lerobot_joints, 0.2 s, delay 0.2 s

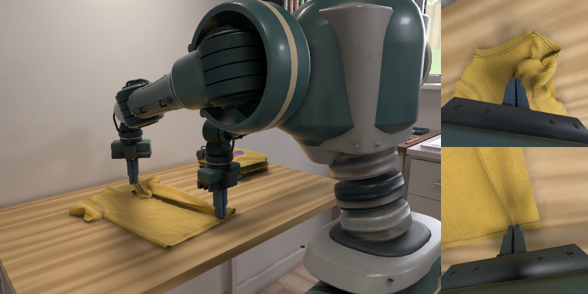R joints 69 10 -98 105 -113 85 91, 317 34 822, 0 0 -100, 11 -99 0, 2. L joints 76 1 -80 26 74 -81 -10, 630 112 850, 1 1 -100, -57 -82 -2, 2. Torso joints 404. Base. Camera -305 561 1186, 74 -63 -23, -65 -76 -2
{"right_j1.pos": 69.1, "right_j2.pos": 10.0, "right_j3.pos": -97.9, "right_j4.pos": 104.9, "right_j5.pos": -112.8, "right_j6.pos": 84.7, "right_j7.pos": 91.1, "right_grip.pos": 2, "left_j1.pos": 76.0, "left_j2.pos": 1.2, "left_j3.pos": -80.2, "left_j4.pos": 26.2, "left_j5.pos": 74.3, "left_j6.pos": -81.5, "left_j7.pos": -9.6, "left_grip.pos": 2, "t1.pos": 403.7, "forward.pos": 0.0, "left.pos": 0.0, "turn_left.pos": 0.0}

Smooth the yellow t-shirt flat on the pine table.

{"right_j1.pos": 69.0, "right_j2.pos": 10.0, "right_j3.pos": -97.9, "right_j4.pos": 104.8, "right_j5.pos": -112.8, "right_j6.pos": 84.7, "right_j7.pos": 91.1, "right_grip.pos": 3, "left_j1.pos": 76.7, "left_j2.pos": 4.0, "left_j3.pos": -79.9, "left_j4.pos": 31.9, "left_j5.pos": 74.7, "left_j6.pos": -82.9, "left_j7.pos": -9.8, "left_grip.pos": 3, "t1.pos": 403.7, "forward.pos": 0.0, "left.pos": 0.0, "turn_left.pos": 0.0}
